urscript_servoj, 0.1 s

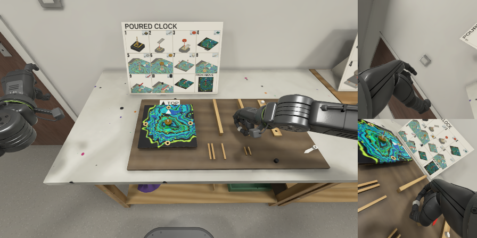R joints 106 70 -118 133 54 -52 55, 444 -210 65, 0 -1 -100, 94 35 0, 4, tips 15 27 90, 15 48 92, 5 38 53, -8 36 47, -18 35 43. L joints 112 95 -123 135 -15 -61 99, 506 405 216, 77 28 -57, -54 -20 -82, 45, tips 13 0 102, 13 -79 103, 5 -37 62, -8 -34 55, -18 -33 51. Torso joints 681. Base. Head 0 50. Camera 129 0 497, 64 0 -77, 0 -100 0
servoj([1.8436, 1.2227, -2.0641, 2.3152, 0.9391, -0.8990, 0.9643]) # right
rq_move(243) # right
set_thumb([0.015, 0.027, 0.090]) # right
set_index([0.015, 0.048, 0.092]) # right
set_middle([0.005, 0.038, 0.053]) # right
set_ring([-0.008, 0.036, 0.047]) # right
set_little([-0.018, 0.035, 0.043]) # right
servoj([1.9556, 1.6509, -2.1468, 2.3521, -0.2636, -1.0731, 1.7245]) # left
rq_move(112) # left
set_thumb([0.013, 0.000, 0.102]) # left
set_index([0.013, -0.079, 0.103]) # left
set_middle([0.005, -0.037, 0.062]) # left
set_ring([-0.008, -0.034, 0.055]) # left
set_little([-0.018, -0.033, 0.051]) # left
set_torso([0.681])
set_base([0.000, 0.000, 0.0000])
set_head([-0.0007, 0.8733])

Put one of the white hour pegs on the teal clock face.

servoj([1.7901, 0.9811, -2.0112, 2.3676, 0.8277, -1.0257, 1.2759]) # right
rq_move(253) # right
set_thumb([0.015, 0.035, 0.087]) # right
set_index([0.017, 0.040, 0.087]) # right
set_ring([-0.009, 0.036, 0.048]) # right
servoj([1.9531, 1.6511, -2.1501, 2.3510, -0.2705, -1.0720, 1.7302]) # left
rq_move(113) # left
set_thumb([0.013, -0.001, 0.102]) # left
set_middle([0.005, -0.036, 0.063]) # left
set_ring([-0.008, -0.034, 0.056]) # left
set_little([-0.018, -0.033, 0.050]) # left
set_torso([0.683])
set_base([0.000, 0.000, 0.0004])
set_head([-0.0001, 0.8719])
